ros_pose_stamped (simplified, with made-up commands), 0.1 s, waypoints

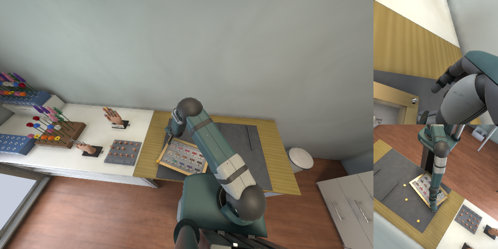R 502 363 75, 12 -9 -99, 64 77 1, 21, tips 15 22 124, 15 72 125, 6 43 74. Base. Camera 11 181 967, 56 6 -83, 11 -99 0
pose: {position: {x: 0.5015, y: 0.3631, z: 0.0745}, orientation: {x: 0.339, y: 0.938, z: -0.023, w: 0.075}}
gripper: {position: 0.0211}
thumb: {thumb_x: 0.0150, thumb_y: 0.0216, thumb_z: 0.1244}
index: {index_x: 0.0153, index_y: 0.0723, index_z: 0.1255}
middle: {middle_x: 0.0058, middle_y: 0.0431, middle_z: 0.0742}
base: {forward: 0.0000, left: 0.0000, turn_left: 0.000}

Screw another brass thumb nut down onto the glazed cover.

pose: {position: {x: 0.5995, y: 0.3419, z: 0.0718}, orientation: {x: 0.343, y: 0.932, z: -0.041, w: 0.110}}
gripper: {position: 0.0206}
thumb: {thumb_x: 0.0151, thumb_y: 0.0214, thumb_z: 0.1244}
index: {index_x: 0.0152, index_y: 0.0724, index_z: 0.1254}
middle: {middle_x: 0.0062, middle_y: 0.0431, middle_z: 0.0737}
base: {forward: 0.0005, left: 0.0000, turn_left: 0.000}
